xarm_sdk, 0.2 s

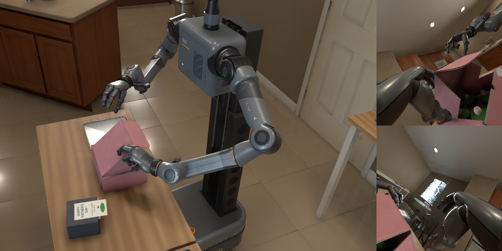R 465 -82 251, 59 44 -67, 55 39 74, 72, tips 16 3 124, 28 91 125, 6 91 124, -13 40 66. L 489 148 147, 39 -64 -66, -37 55 -75, 69, tips 16 -5 124, 28 -92 125, 6 -89 124, -13 -40 63. Base. Camera 850 1164 1129, -42 -68 -60, -87 49 5
right.set_servo_cartesian([465.1, -82.2, 251.0, 132.2, -0.8, 125.8])
right.set_gripper_position(638)
right.move_thumb(16.2, 2.9, 123.6)
right.move_index(27.6, 91.4, 125.1)
right.move_middle(5.6, 91.4, 124.3)
right.move_ring(-13.1, 40.3, 65.6)
left.set_servo_cartesian([489.4, 148.1, 146.7, -131.3, -1.1, -147.4])
left.set_gripper_position(615)
left.move_thumb(16.2, -5.0, 123.9)
left.move_index(27.7, -92.5, 124.7)
left.move_middle(5.6, -89.3, 124.4)
left.move_ring(-13.2, -40.2, 62.6)
base.move(0.0, 0.0, 0.0)

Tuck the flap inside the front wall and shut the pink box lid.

right.set_servo_cartesian([451.3, -57.5, 276.6, 133.6, -0.5, 118.8])
right.set_gripper_position(605)
right.move_thumb(17.2, 6.9, 123.6)
right.move_index(27.6, 91.4, 124.0)
right.move_middle(5.6, 90.2, 124.4)
right.move_ring(-13.2, 40.3, 66.4)
left.set_servo_cartesian([489.2, 148.3, 147.4, -131.3, -1.0, -147.4])
left.set_gripper_position(649)
left.move_thumb(17.2, -2.0, 123.9)
left.move_index(27.6, -93.6, 124.7)
left.move_middle(5.6, -91.8, 124.3)
left.move_ring(-13.2, -40.3, 65.7)
